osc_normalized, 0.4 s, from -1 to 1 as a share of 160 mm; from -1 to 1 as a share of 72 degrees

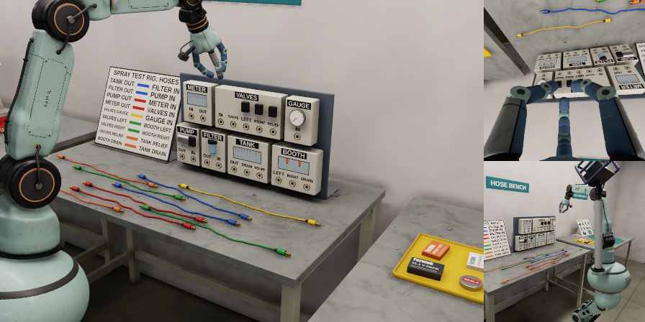R 544 -118 458, 47 -6 -88, 54 81 23, 25, tips 0 -21 146, 18 10 146, -18 10 147. Base. Camera -679 -1055 748, 77 53 -35, 57 -82 1

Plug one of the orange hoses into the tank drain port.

[0.000, 0.000, 0.000, 0.000, 0.000, 0.000, 0.65, 0.000, 0.000, 0.000, 0.000, 0.000, 0.000, 0.000, 0.000, 0.000, 0.258, 0.308, 0.025]
